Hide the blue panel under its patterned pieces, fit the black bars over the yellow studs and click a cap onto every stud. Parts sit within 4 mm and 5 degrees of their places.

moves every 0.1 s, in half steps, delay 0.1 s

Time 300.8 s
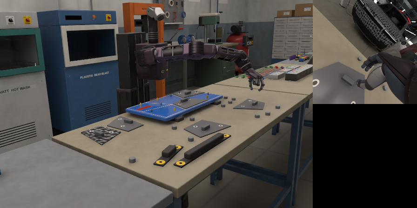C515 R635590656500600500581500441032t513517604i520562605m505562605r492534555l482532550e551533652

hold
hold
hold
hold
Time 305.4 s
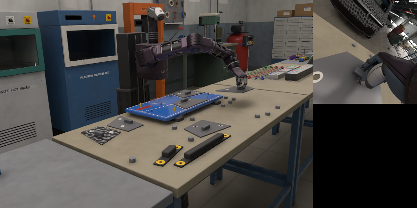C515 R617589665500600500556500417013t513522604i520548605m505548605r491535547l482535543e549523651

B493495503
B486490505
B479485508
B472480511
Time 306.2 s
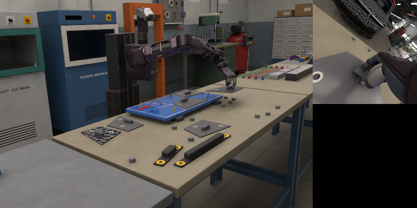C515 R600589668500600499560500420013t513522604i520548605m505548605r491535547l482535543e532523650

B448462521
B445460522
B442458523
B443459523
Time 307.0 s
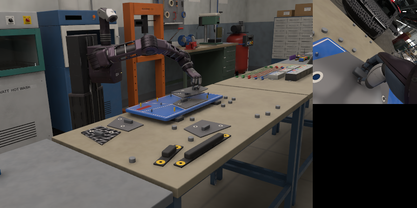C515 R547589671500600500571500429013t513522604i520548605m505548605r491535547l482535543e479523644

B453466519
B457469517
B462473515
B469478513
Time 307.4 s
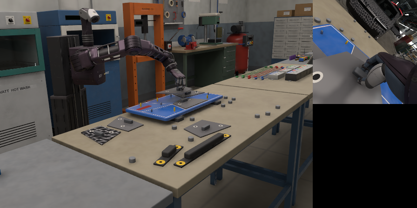C515 R526589670500600500575500434013t513522604i520548605m505548605r491535547l482535543e461523639

B475482510
B482487508
B489492505
hold
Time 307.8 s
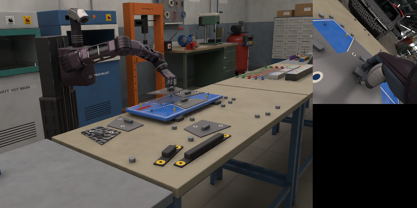C515 R516589669500600500576500436013t513522604i520548605m505548605r491535547l482535543e454523637

hold
hold
hold
hold
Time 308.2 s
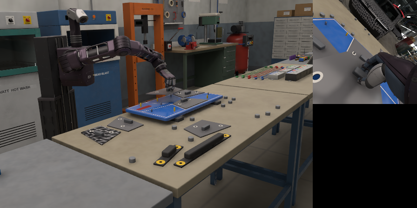C515 R515589669500600500577500436013t513522604i520548605m505548605r491535547l482535543e453523637

hold
hold
R501508494502500503500
R501520487504502505500
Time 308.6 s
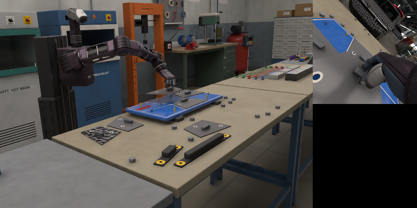C515 R515589669500600500577500436013t513522604i520548605m505548605r491535547l482535543e453524637

R500528490
R499532496
R498532501
R498532501
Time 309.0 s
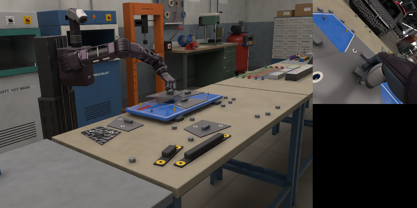C515 R516595667498600501576503435013t513522604i520548605m505548605r491535547l482535543e454528636

R498530501
R498528501
R497518502
hold
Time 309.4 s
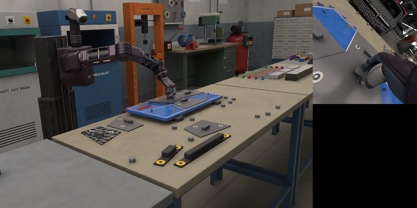C515 R516601667498600501576503435013t513522604i520548605m505548605r491535547l482535543e454531636

hold
R500500503
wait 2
Rt501508498i499496499m500497499
Rt501500500i500499500m500499500
Rt500498500i500502500m500502500
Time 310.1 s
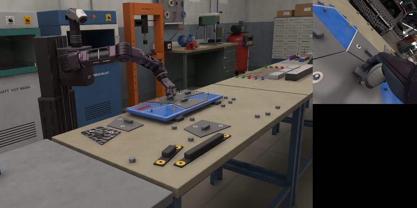C515 R516602667498600501576502435014t513521604i520548605m505548605r491535547l482535543e454532636

R498502501t500496500i500505500m500504500
Rt500496500i501511500m500511500r500500501l500500501
Ri500512500m500512500l500499503
Rt500502500i500512500m500511500r500499505
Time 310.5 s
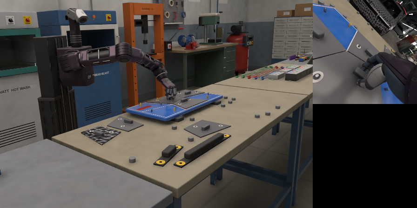C515 R515602668498600501576502435024t513517605i520553605m505554605r491535548l482535543e454532636

Rt500504500i499509500m500508500r500499504l501499504
R498490501t500499500i499510500m500509500l500500503
R498468501t500498500i499509500m500508500r500500502
R495452496500498500500i500502500m500502500l500500501e492466489
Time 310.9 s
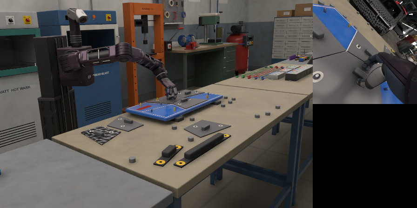C515 R516600668498600501576503435037t513517605i519567605m505567605r491534552l481534548e454530636

R490452490500492500500i501496501m500496501r500500502l500500501e488458479
R480460475500484500500e483462456
R467470457500472500500r500500502e474464425
R454480439500464500500i500498500l501500501e463466404
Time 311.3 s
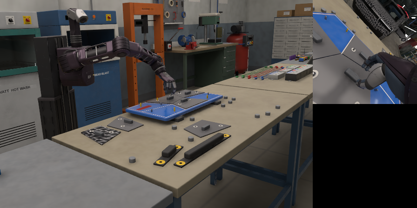C515 R513592664498600501581502441034t513517605i520563606m505563606r491534554l481534549e452524632

R444490429500456500500e452472392
R440496427500454500500e442482389
R440498427500452500500l500499500e433490390
R440498427500452500500e425510389
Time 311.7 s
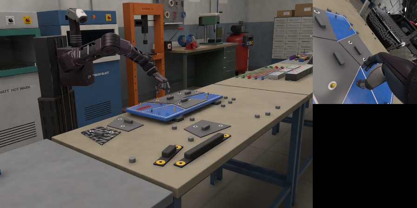C515 R502590649498600500595502469033t513516605i520562605m505563606r491534555l482534550e443519611

R440498427500452500500l500499500e417526392
R440498427500454500500e412530401
R440500427500454500500e402532408
R440500427500452500500e398536420
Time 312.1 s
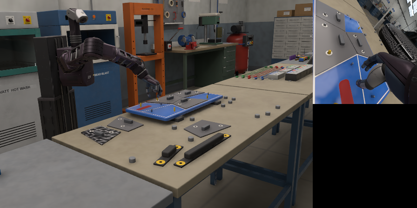C515 R488590632499600500600501506033t513517605i520562605m505563606r491534555l482533550e421524585

R442500426500452500500e397542431
R442500426500452500500e399542445
R442504426500452500500e402538457
R443506428499452498500e411536468
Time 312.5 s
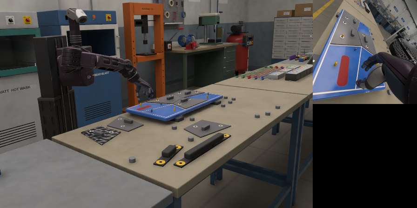C515 R476590617499600500592501539033t513517605i520562605m505563606r491534555l482533550e400532573

R443512428499452498500e419534477
R443518428500452500500
R443522428500452500500
R450524437500456500500
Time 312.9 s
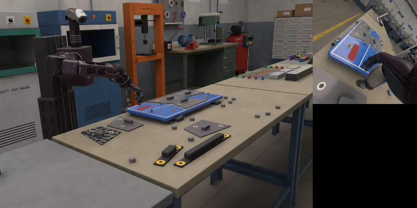C515 R466593603500600501578499563033t513517605i520562605m505563606r491534555l482533550e388537570

R459522450498464501500
R475516469498476501500
R491506487
hold
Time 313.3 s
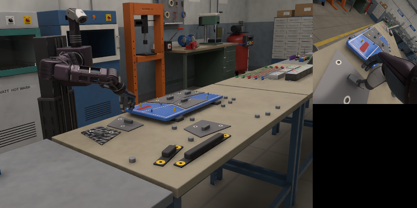C515 R459597594500600501562499578033t513517605i520562605m505563606r491534555l482533550e382541569

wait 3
R501500502
hold
R501500502
hold
hold
R500516503t500503499i500498499m500498499
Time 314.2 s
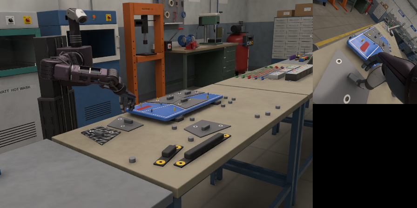C515 R459597594500600500562500578033t513517605i520562605m505563606r491534555l482533550e383541569

R500536503t500508499i500496500m500496499r500500499l501500499
R498550501499500498500t500502500i500499500m500498500r500499500l501500500
R500554500t500505499i500497500m500497499r500500499l500500499
R500546503t500501500i500499500m500499500r500500501l500500501
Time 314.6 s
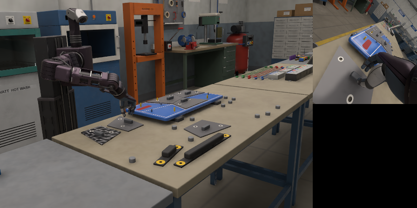C515 R459603594500600500562500578026t513521604i520560605m505560605r491534555l482533549e384542569

R500534503t500503500i500495500m500495500
R500518503
Rt500502501i500495500m500496500
R498500501t500502500i500495500m500495500
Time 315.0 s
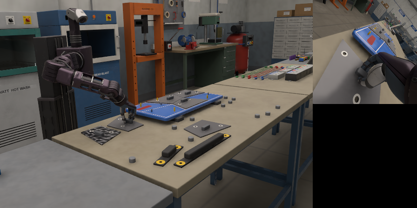C515 R459611594500600500562500578020t513524604i520556605m505556605r491534556l482533550e385543569

Rt500503500i500495500
Rt500504500i500499500m500495500
Rt500503499i500499499m500499499
Rt501508498i499497499m500498499r500500498l500500499
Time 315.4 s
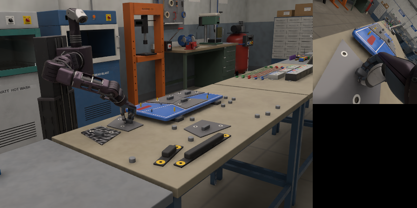C515 R459611594501600500562500578016t513524605i520553605m505552605r491534556l482533550e385543569

Rt501513496i499493498m500496497l501500498
Rm500494497r500500497
R500498503t501513496i499493498l501500498
R500484503m500494498r500500498l501500498
R501464502r500500498
R502436503r500500498l500500498
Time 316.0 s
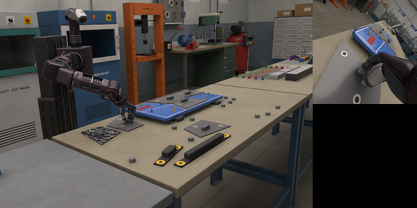C515 R459609594500600500562500578014t513526604i520552605m505552605r492534552l483533547e384543569

R502418506500504500500
R507422513500512500500r500500498l500500498
R512436521500522500500
R521454532498536501500
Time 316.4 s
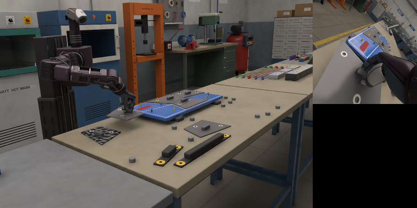C515 R460594595501600500566500575014t513526604i520552605m505552605r492534550l482533545e382541569

R526470543500548503500r500501498l500501499
R533484553500558500500
R536492558502564499500e533476505
R537496562502566499500e550472508
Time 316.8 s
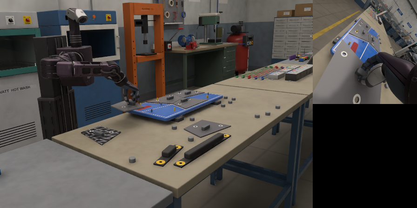C515 R466589604500600499588501548014t513526604i520552605m505552605r492534548l482534544e386538569

R538498559500568500500e567470514
R538500559500568500500
R539500558500570497500
R538502559500570497500
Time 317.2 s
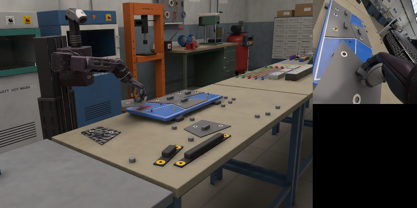C515 R473589614499600499600501509014t513526604i520552605m505552605r492534548l482534544e397533572

R538506559502568499500
R539508561502568499500e613470569
R536510558500566500500e610458584
R529510548500556500500e588454585
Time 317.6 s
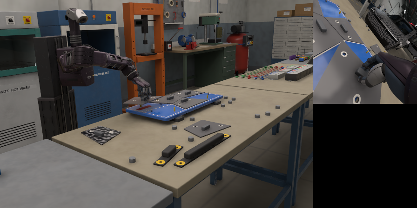C515 R482591627500600500590500456014t513526604i520552605m505552605r492534548l482534544e425526587

R521508536500542500500e561468567
R510504520500522497500e530484538
hold
hold
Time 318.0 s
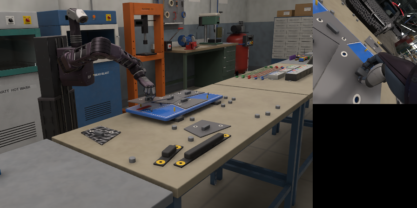C515 R486593633500600500576500435014t513526604i520552605m505552605r492534548l482534544e433522596

R498496501500500500500
hold
hold
hold
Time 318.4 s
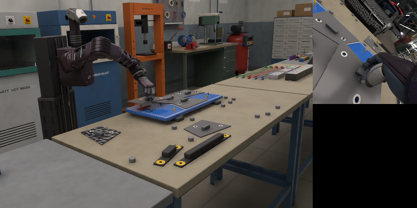C515 R486593633500600500576500435014t513526604i520552605m505552605r492534548l482534544e433522596

hold
hold
R498498501
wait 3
R496502501503500500500
R494506499504502499500e496496498
R496516501e501494502
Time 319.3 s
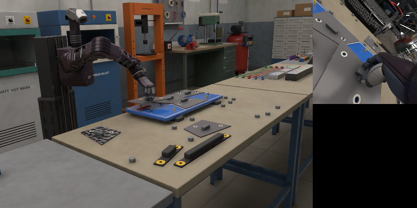C515 R486593633500600501576500435014t513526604i520552605m505552605r492534548l482534544e433522596

R498522504502500499500e506500505
R500526503e507510503
R498526501e506514501
R498524501e507512503
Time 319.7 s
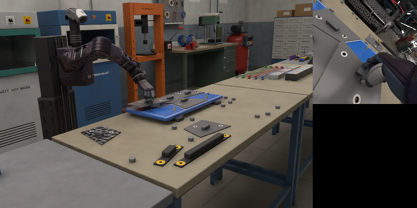C515 R485597633501600502576501435014t513526604i520552605m505552605r492534548l482534544e434522596

R497522502
R500514503
hold
hold
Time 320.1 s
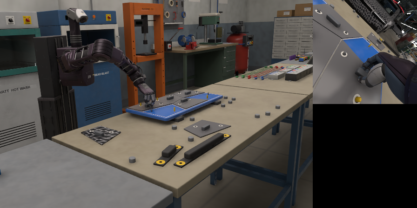C515 R485602633501600502576501435014t513526604i520552605m505552605r492534548l482534544e435525597

hold
Rt501507498i500497499m500497499
Rt500501500i500500501m500499500
Rt500498500i500502500m500502500
Rt500496500i500504500m500504500
Ri500505500m500504500
Ri500504500
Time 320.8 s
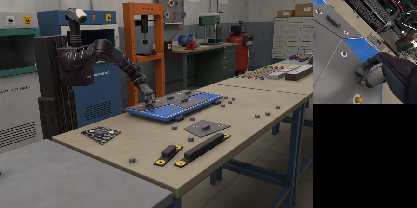C515 R485602633501600502576501435019t513523604i520554605m506554605r492534548l482534544e435525597

Ri500503500m500503500
R498500501
R498488501t500496500i500508500m500507500r500500502l500500501
R498468501i500509500m500508500r500499505l501498502
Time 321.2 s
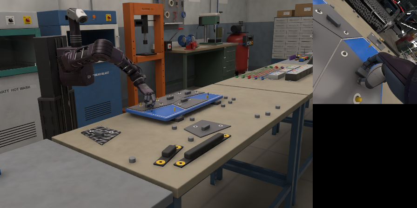C515 R485601633501600502576501435025t513521604i520558605m506559605r492534548l482534544e435524597

R496454498500498500500t500496500i500505500m500504500l500499504
R490452490500494500500i499500500
R480460472500484500500i500498500r500500502l500500502
R467470455500472500500r500500502l500500501e430488444
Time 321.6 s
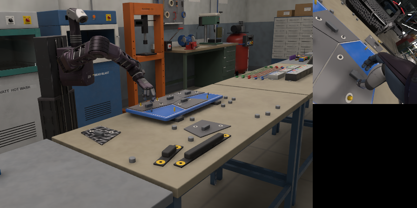C515 R484593631501600502578501437034t513517604i520563605m506563605r492533553l482533548e432521595

R456480438498464501500l500500501
R447490430500458500500l500500501e385538415
R444498425500454500500r500500501l501500501e365570412
R443500420499454498500l501500501e356584426
